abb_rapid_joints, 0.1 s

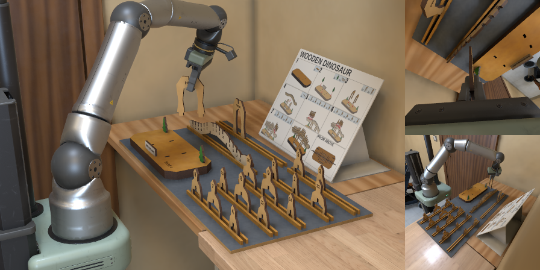R joints -36 35 -8 70 24 82 68, 498 373 182, -25 24 -94, -68 -74 -1, 6. Torso joints 514. Base. Camera -283 -1441 750, 38 86 -34, 91 -42 -3
MoveAbsJ [-36.5,34.9,-7.7,69.7,24.1,82.5,67.9], vmax, fine, tool0;
g_MoveTo 5.7;
Set_torso [513.6];
Set_base [0.0,0.0,0.0];

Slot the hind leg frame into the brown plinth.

MoveAbsJ [-36.9,33.0,-6.0,73.8,21.5,83.3,60.4], vmax, fine, tool0;
g_MoveTo 0.3;
Set_base [0.0,-0.1,0.0];
